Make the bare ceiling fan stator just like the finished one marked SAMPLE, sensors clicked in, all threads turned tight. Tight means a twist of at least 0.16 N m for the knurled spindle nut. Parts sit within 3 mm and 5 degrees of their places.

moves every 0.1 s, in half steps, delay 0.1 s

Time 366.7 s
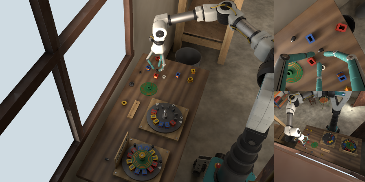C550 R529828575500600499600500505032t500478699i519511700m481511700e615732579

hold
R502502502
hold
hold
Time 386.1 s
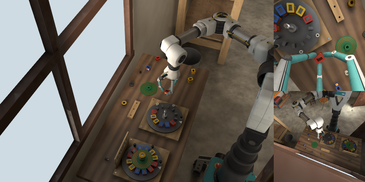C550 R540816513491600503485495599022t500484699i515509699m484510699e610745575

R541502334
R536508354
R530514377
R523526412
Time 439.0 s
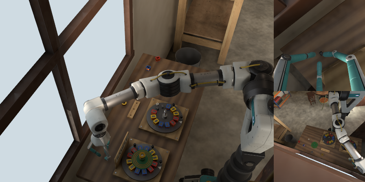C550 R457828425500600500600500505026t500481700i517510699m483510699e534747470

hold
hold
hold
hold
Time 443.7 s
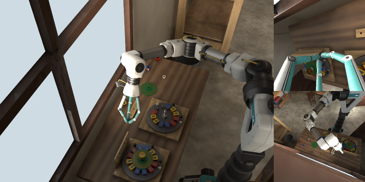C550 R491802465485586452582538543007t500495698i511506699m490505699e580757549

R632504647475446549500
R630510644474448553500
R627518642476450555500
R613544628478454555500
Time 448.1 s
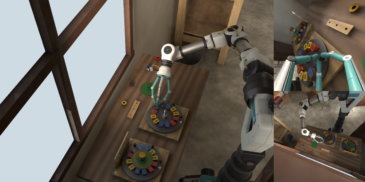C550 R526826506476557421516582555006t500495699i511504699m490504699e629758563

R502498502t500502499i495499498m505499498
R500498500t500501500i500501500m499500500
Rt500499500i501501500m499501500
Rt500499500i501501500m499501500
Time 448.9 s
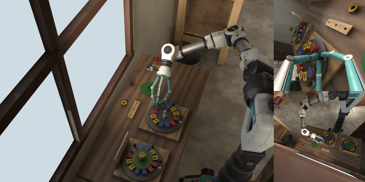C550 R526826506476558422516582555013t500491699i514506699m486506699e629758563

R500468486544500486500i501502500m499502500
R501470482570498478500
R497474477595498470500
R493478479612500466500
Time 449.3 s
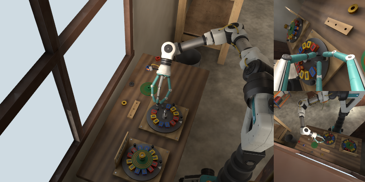C550 R527823505482575437521566572023t500482699i516509699m484509699e625753564

R488482484612502468500
R485484492603504473500
R487484494575506483500
R491486493546504491500
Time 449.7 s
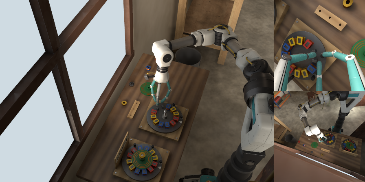C550 R527823505497599485527515595023t500482699i516509699m484509699e603756560

R497490495523502495500
R501494496
hold
hold
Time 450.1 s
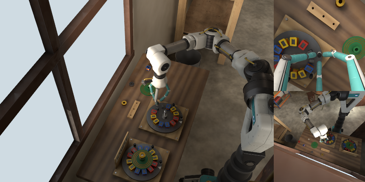C550 R526822506500600500529500596023t500482699i516509699m484509699e598757558

hold
Rt500502500i499500500m502499500
R502500498t500505500i496499500m504498500
R503502496m504498500
Rt500505500i497498500m504498500
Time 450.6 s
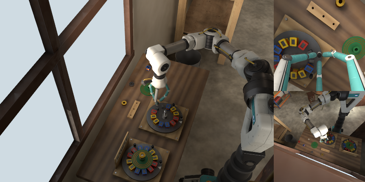C550 R526822506500600500529500596017t500486699i514508699m487507699e597757558

R503502496t500505500i497498500m504498500
Rt500505500i497498500m504498500
R502502498t500505500i497498500m504498500
R502504498t500505500i497498500m504498500
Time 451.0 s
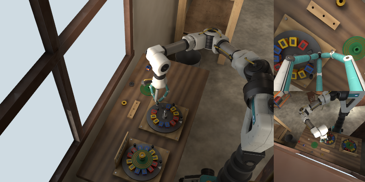C550 R526822505500600500529500596008t500491699i510506699m491505699e597757558

R502506498t500505500i497498500m504498500
R500510498i497498500m504497500
R500512498i497498501m504497500
R501514496t500502499i496498500
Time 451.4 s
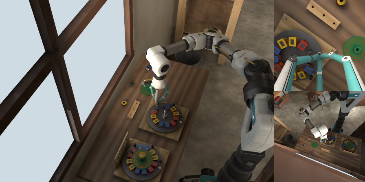C550 R526824506500600500529500596000t500496700i507504699m494504700e597757558

R500518498i495497500m501498500
R500522498t500508497i490494496m510493496
R500526498
R500500500m511493496
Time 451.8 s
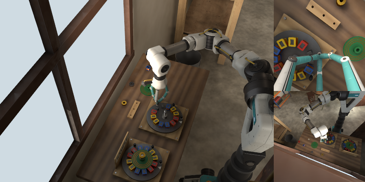C550 R526824505500600500529500596000t500496700i506504700m494504700e597758557

R500498498
hold
hold
hold
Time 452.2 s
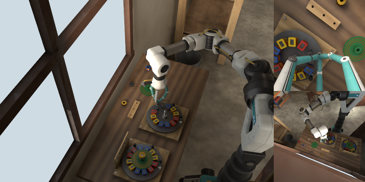C550 R526824505500600500529500596000t500496700i506504700m495504700e597758557

hold
R503478496
R503462496
R501460496t500508497
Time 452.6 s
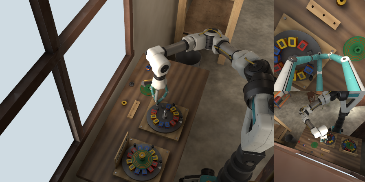C550 R526823505500600500529500596000t500496700i505503700m496504700e597757558

Rt500509496i490494495m511493495
Rt500510496i489493494m512492494
Rt500511496i487493494m514491494
Rt500512496i486492494m515490493
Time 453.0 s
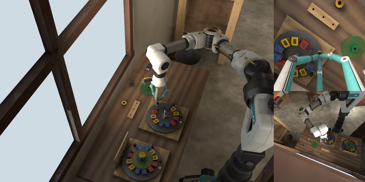C550 R526819505500600500529500596000t500496699i505503699m496504700e597756558

Rt500513495i485491493m516489492
R502494500
R504480513t500504497i493496496m508494495
R505466535t500489499i507504499m493503499
R506468580500498498500t500478500i517510500m482510500
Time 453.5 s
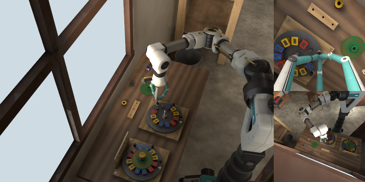C550 R526817507500600500529500596000t500494698i506503698m495503698e598755558

R508480623501496496500t500479501m482510501
R511498657t500488501i511507501
R513510676501496496500
R514516682503496496500i501500500
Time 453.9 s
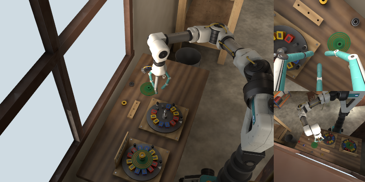C550 R527815524502600500527500596039t500474699i522513699m478513699e604752561

R513518686503494494500t500501500
R513518686
R513518686503494496500
R515518686503494496500
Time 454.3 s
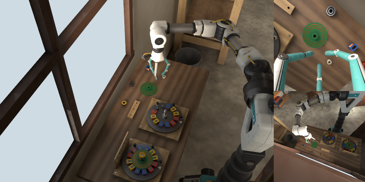C550 R528819556505600500524499597039t500474699i523513699m477513700e614748564

R515518684505494497500
R515518676505496497500
R512520664505496497500
R512520641503496496500
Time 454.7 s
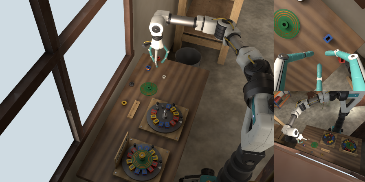C550 R530822581507600501522497597039t500474699i523513699m477513700e614748564

R511522619
R508524586
R508526558
R506520531
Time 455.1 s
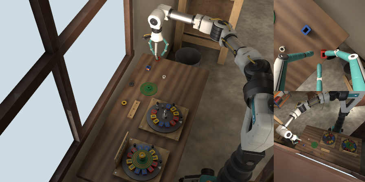C550 R531826600508600501521497598039t500474699i523513699m477513700e608749563

hold
hold
hold
hold
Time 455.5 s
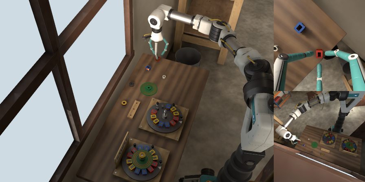C550 R531828602508600502520496598039t500474699i523513699m477513700e607749562

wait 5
R501508496502498498500
R501520496502496498500
R499532496
R501534496
R503526496
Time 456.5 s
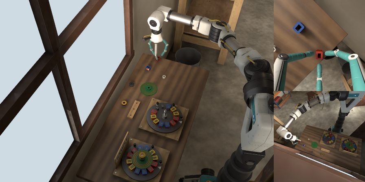C550 R531831602509600503519495598039t500474699i523513699m477513700e606751562

R503514496
hold
hold
hold
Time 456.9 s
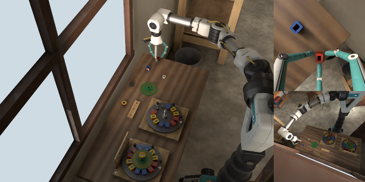C550 R531834602509600503519495598039t500474699i523513699m477513700e606752562

hold
R501498496t500505500i496498500m504497500
R501500496500502502500
Rt500505500m504497500
Rt500505500i496498500m504498500
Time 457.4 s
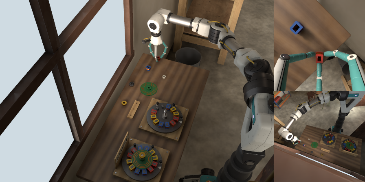C550 R531835602508600503519496598030t500479699i519511699m481511699e606752562

Rt500505500m504498500
Rt500505500i497498500m504498500
Rt500501499m502499499
Rt500505498i493495497m507495497
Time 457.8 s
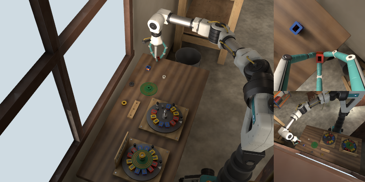C550 R531835602508600503520496598025t500483700i517510700m483510700e606752562

Rt500508497i489493496m511493496
R503492496
R503472496500504500500
R503446492500508500500t500509498
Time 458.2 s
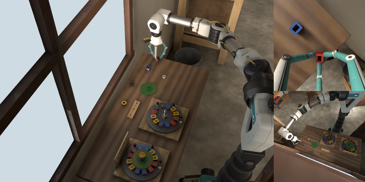C550 R531835602508600503520496598023t500483699i516509699m485509699e606752562

R500412472500520502500i490494497
R500392443500534502500t500509497
R496402402500546502500i489493496m510494496
R493426366500552502500
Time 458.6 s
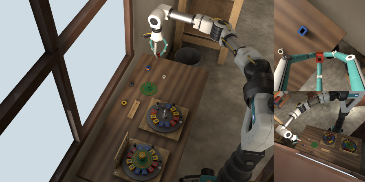C550 R531821596507600502534496594022t500484699i516510699m485509699e610747563

R491456341500554500500
R491478327500556500500
R492490323498556500500e504502501
R492496321498556500500e498508498
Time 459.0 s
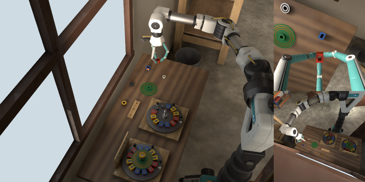C550 R529816571507600500559496581022t500484699i516510699m485509699e613747564

R492496321498556500500
R492498319498558500500
R492498319498558500500
R492498321498558500500
